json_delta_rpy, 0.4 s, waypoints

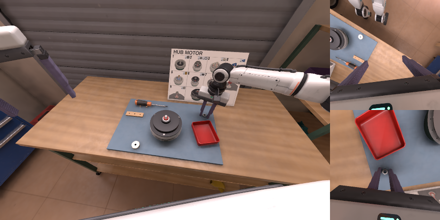R 498 -288 25, 0 0 -100, 58 81 0, 28. L 420 301 289, 0 0 -100, -40 92 0, 128. Base. Head -8 49. Camera 147 -11 510, 65 -9 -75, -14 -99 0

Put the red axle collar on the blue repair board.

{"right": {"position": {"x": 0.1, "y": 0.4, "z": 22.7}, "rotation": {"roll": 0.0, "pitch": 0.0, "yaw": -2.4}, "grip": 0.24}, "left": {"position": {"x": 0.3, "y": -0.2, "z": -0.1}}, "base": {"forward": -0.1, "left": 0.0, "turn_left": 0.0}}
